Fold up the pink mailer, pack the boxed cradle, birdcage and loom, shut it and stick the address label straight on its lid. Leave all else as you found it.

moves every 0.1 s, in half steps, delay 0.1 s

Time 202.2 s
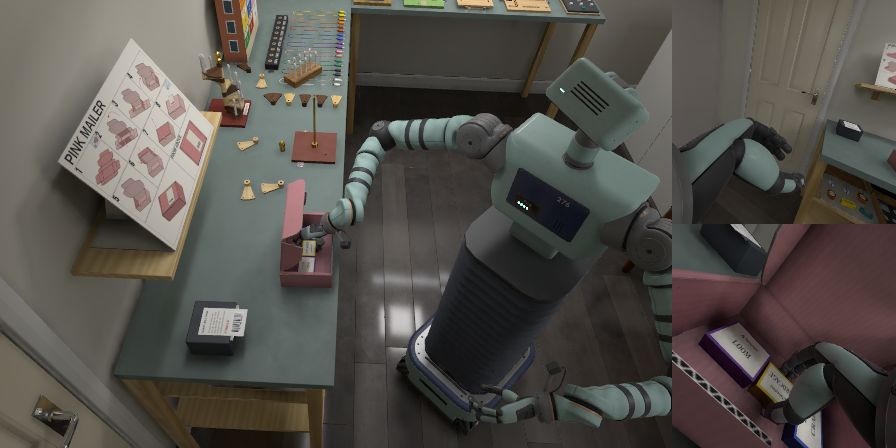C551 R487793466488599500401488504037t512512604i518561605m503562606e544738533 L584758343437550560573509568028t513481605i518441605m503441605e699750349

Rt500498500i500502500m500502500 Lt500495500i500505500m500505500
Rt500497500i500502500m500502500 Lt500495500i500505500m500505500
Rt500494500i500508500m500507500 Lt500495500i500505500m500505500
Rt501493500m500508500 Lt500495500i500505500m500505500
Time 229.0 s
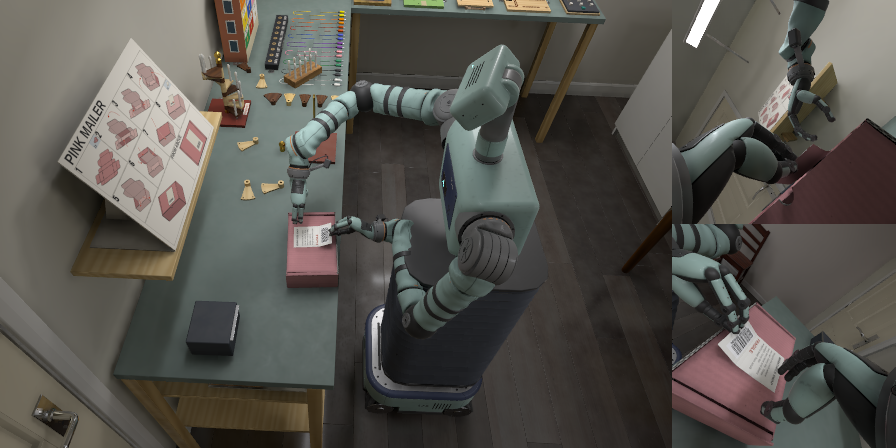C551 R481770478500600499485499401040t513513604i518565605m503566605e527723558 L505775468411546494546589507000t513465604i518457605m503456605e562778398

R499528452
R501530482
R503522497
R503510500
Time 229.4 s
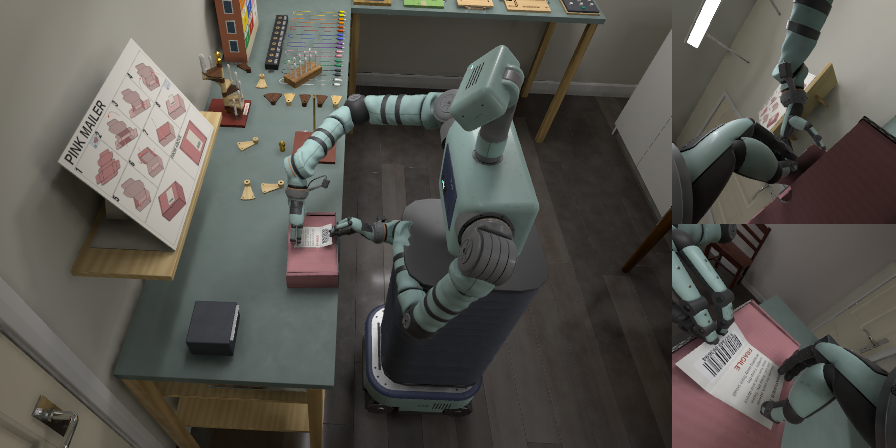C551 R480777467499600499486499401040t513513604i518565605m503566605e524728550 L505776468411546494546589507000t513465604i518457605m503456605e563778398

R506502500
R510492501t500500501
R528488502m500500501
R545490502
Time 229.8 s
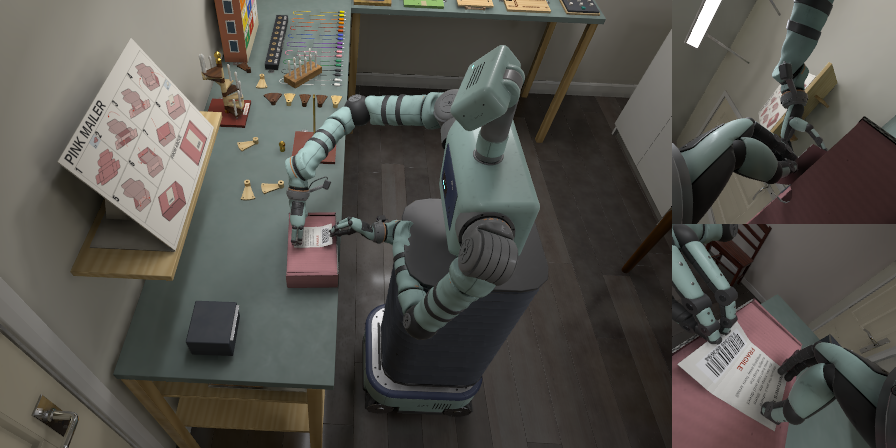C551 R481777467499600499486499401040t512513604i518565605m503566605e524728550 L505776468411546494546589507000t513465604i518457605m503456605e562778397

R540504502
R523516500
R510518498
R506520500
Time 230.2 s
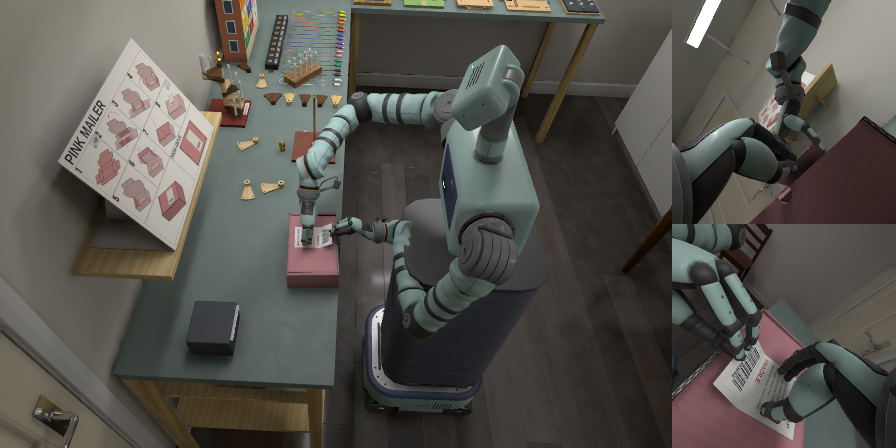C551 R488777468498600498485498401040t512513605i518565605m503566606e527728554 L505775468411546494545589507000t513465604i518457605m503456605e562778397

R504522501t503501500
hold
Rt504501500
hold
Rt505502500m501501500
hold
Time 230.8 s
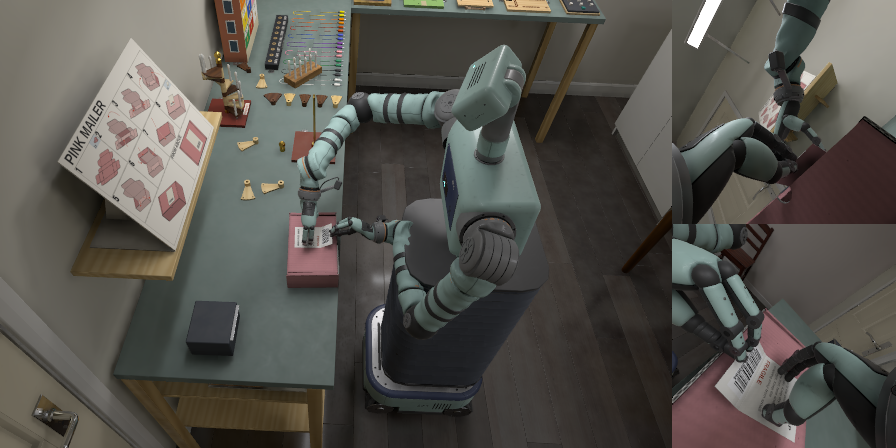C551 R489778467498600499486499401041t510512604i518565605m503566604e526729554 L506776468411546494545589507000t513465604i518457605m503456605e562778398

Rt506502501m501501501
L497498500t501489496i499508497
Rt507502501
Ri499500501
Rt508503501
hold
Rt509503501 Lt501494498i499504498m500502499
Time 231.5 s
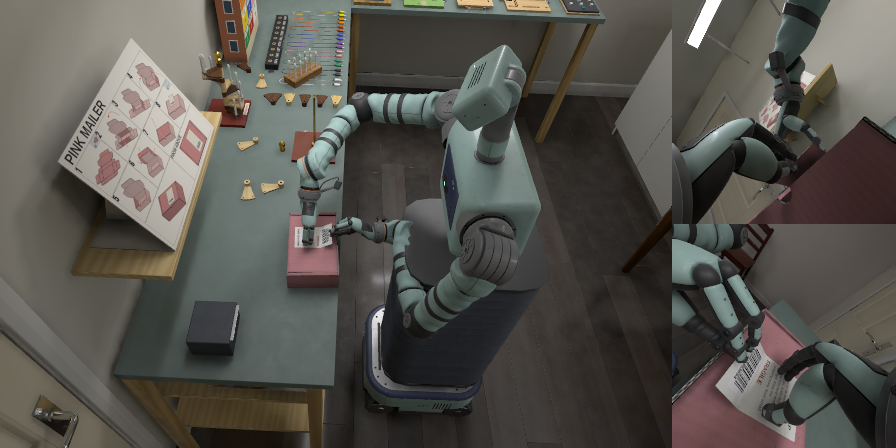C551 R489778467498600499486498401040t510512604i518565606m504566605e526729554 L505775468411546494545589507000t513465604i519457605m503456605e562778398

Lt501500500i500499500m500500501
Rt510503501i500501500 Lt500501500m500499500
Lt500502500i500498500m500498500
Lt500502500i500498500m500497499
Rt511503501m500500501 Lt500503500i500497500m500497500
Rt511503500 Lt500509500i500492500m500494500
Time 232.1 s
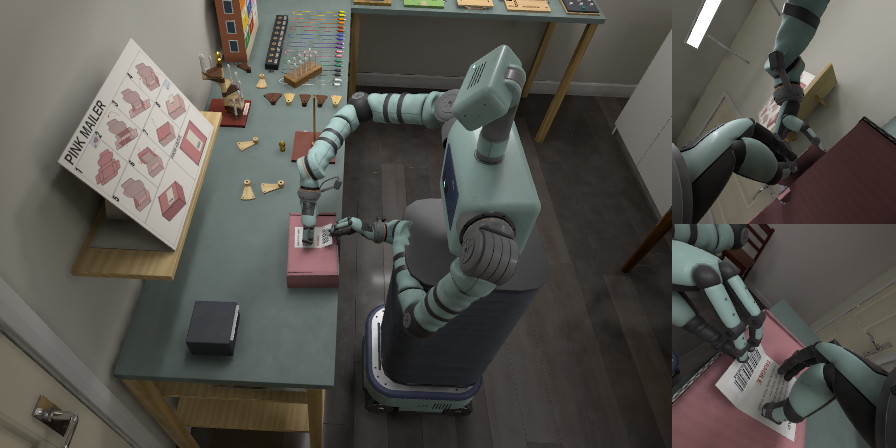C551 R488777468498600499486499401040t511513605i518566606m504566605e526728554 L505775468411546494545589507000t512466604i519455605m503454605e562778398

Lt500510501
Rt511503500 Lt501510501i499494500
Rt510503500m499501501 Lt501508500
Li499499500m500499501
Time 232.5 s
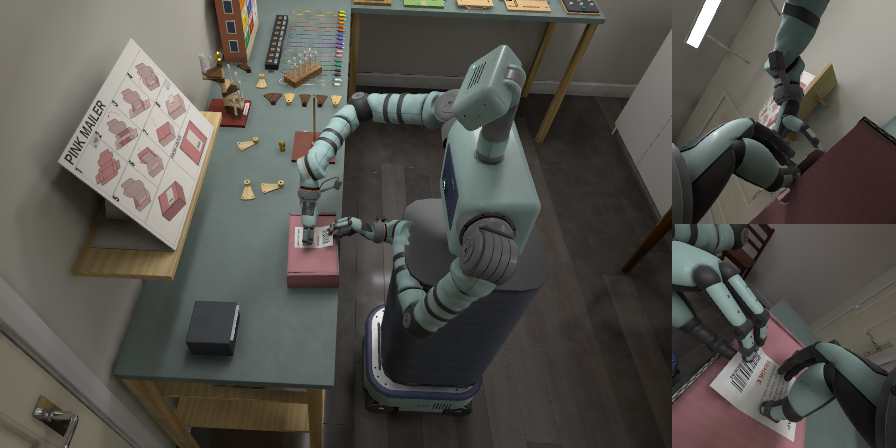C551 R489778468498600499486499401039t515513605i518566606m504566605e526728554 L505775468411546494545589507014t512474604i519448605m503448605e562778398

Rt506502500
Rt505502500i500501499 Lt501506501
Rt503501500
Rt502501500 Lt501506502
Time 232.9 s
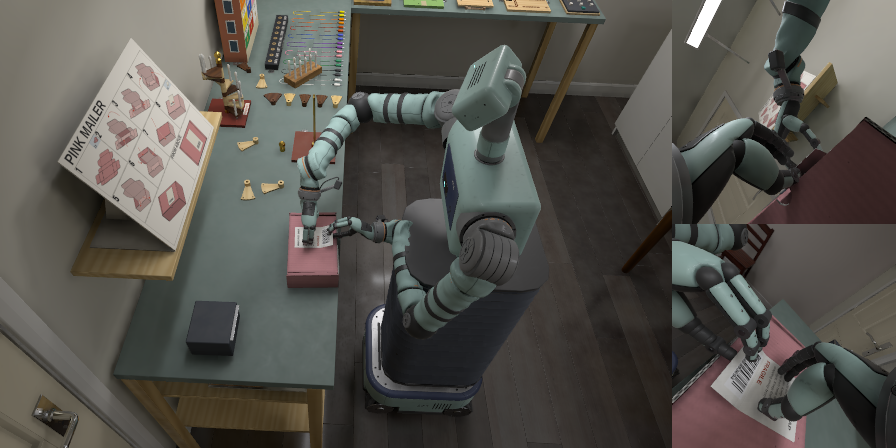C551 R489778467498600499486499401039t517514605i518566605m503565605e526728554 L505775468411546494545589507016t513475603i518447605m503447606e562778398

Rt501501500i500499500
Rt500501500 L500500500e510504501
Rt499500500 Le527508504
Rt498500500 L500500500e537510505
